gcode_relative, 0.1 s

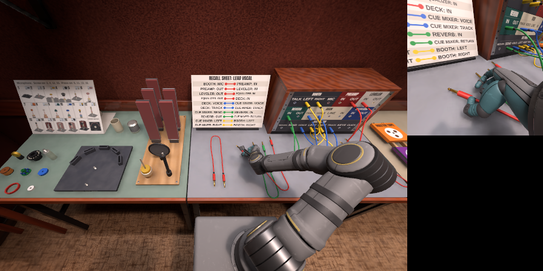R 512 -64 22, 49 39 -78, 63 -78 0, 14, tips 14 21 90, 14 58 91, 5 37 63. Base. Head 0 49. Camera 18 158 709, 66 0 -75, 0 -100 0

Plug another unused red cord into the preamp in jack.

G91 G1 X2.1 Y1.5 Z-4.9 A0.0 B0.0 C0.0 S13.9
